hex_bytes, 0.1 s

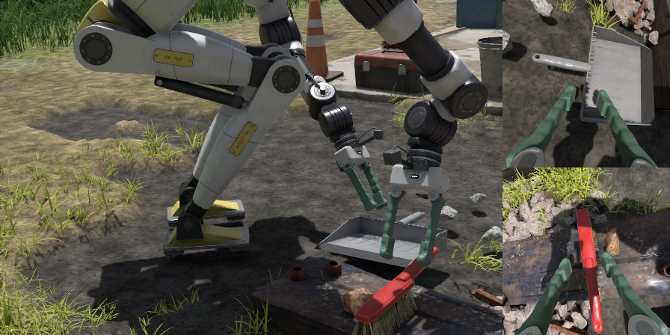R 251 531 1050, -28 84 -47, -76 10 64, 58. L 289 634 1548, 34 77 -54, -64 -23 -73, 41. Camera 724, -2 32 95, 100 6 0

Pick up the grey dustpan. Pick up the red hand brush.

7F88058218008008008857F97FB8217ED800804AB9
